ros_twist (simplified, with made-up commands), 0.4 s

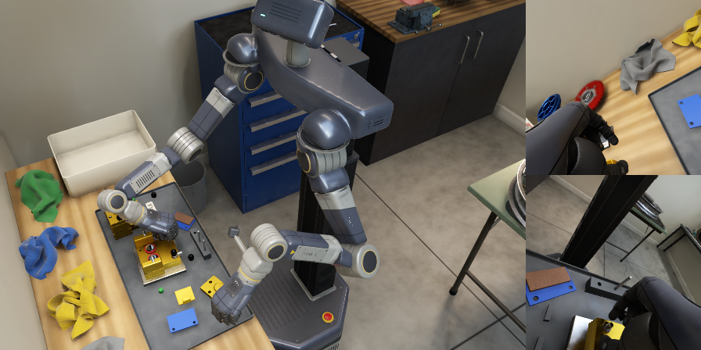R 453 -47 68, -6 3 -100, -93 37 7, 11, tips 14 28 124, 15 66 125, 6 43 74, -10 40 66, -21 39 59. L 425 353 196, 0 0 -100, -98 -17 0, 12, tips 15 -28 124, 15 -66 126, 6 -43 74, -10 -40 66, -22 -39 60. Base. Camera 638 915 1272, -34 -62 -71, -88 48 0

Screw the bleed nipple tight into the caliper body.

right_twist: {linear: {x: 0.001, y: 0.000, z: -0.004}, angular: {x: -0.01, y: 0.01, z: 0.42}}
right_gripper: {position: 0.011}
right_thumb: {thumb_x: 0.000, thumb_y: 0.000, thumb_z: 0.000}
right_index: {index_x: 0.000, index_y: 0.000, index_z: 0.000}
right_middle: {middle_x: 0.000, middle_y: 0.000, middle_z: 0.000}
right_ring: {ring_x: 0.000, ring_y: 0.000, ring_z: 0.000}
right_little: {little_x: 0.000, little_y: 0.000, little_z: 0.000}
left_twist: {linear: {x: 0.000, y: 0.000, z: 0.000}, angular: {x: 0.00, y: 0.00, z: 0.00}}
left_gripper: {position: 0.011}
left_thumb: {thumb_x: 0.000, thumb_y: 0.000, thumb_z: 0.000}
left_index: {index_x: 0.000, index_y: 0.000, index_z: 0.000}
left_middle: {middle_x: 0.000, middle_y: 0.000, middle_z: 0.000}
left_ring: {ring_x: 0.000, ring_y: 0.000, ring_z: 0.000}
left_little: {little_x: 0.000, little_y: 0.000, little_z: 0.000}
cmd_vel: {linear: {x: 0.000, y: 0.000}, angular: {z: 0.000}}
